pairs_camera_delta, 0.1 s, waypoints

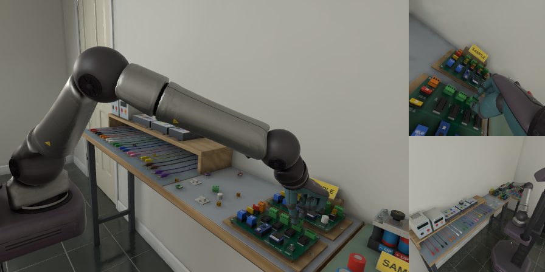R 228 200 603, 2 96 28, 81 -18 56, 0, tips 16 37 124, 16 59 125, 7 45 63, -10 43 56, -22 42 51. Base. Camera 375, 6 -97 -24

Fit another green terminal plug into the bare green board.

position x=+0 y=-1 z=-1 rotation rx=-0.5 ry=-3.2 rz=-0.8 grip=+1 thumb thumb_x=+2 thumb_y=+27 thumb_z=-12 index index_x=+5 index_y=-26 index_z=-13 middle middle_x=+0 middle_y=+0 middle_z=+0 ring ring_x=+0 ring_y=+0 ring_z=+0 little little_x=+1 little_y=-1 little_z=+1 | base forward=+0 left=+0 turn_left=+0.0
